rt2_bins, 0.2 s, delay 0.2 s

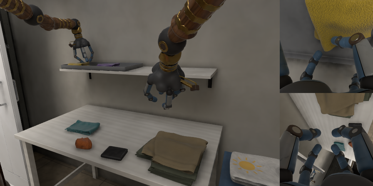R 481 -365 330, 54 30 -79, -55 83 -6, 46, tips 0 -33 179, 33 0 179, 0 33 179, -33 0 179. L 945 472 432, 18 -10 -98, -72 67 -20, 40, tips 0 30 179, 146 0 158, 0 -30 179, -145 0 158. Base. Camera -216 -629 545, 85 45 -25, 46 -89 -3

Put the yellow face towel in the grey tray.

0 128 128 128 128 128 128 195 128 128 128 128 128 128 128 128 128 128 128 128 129 128 127 128 128 128 202 128 128 128 128 128 128 128 128 128 128 128 128 128 128 128
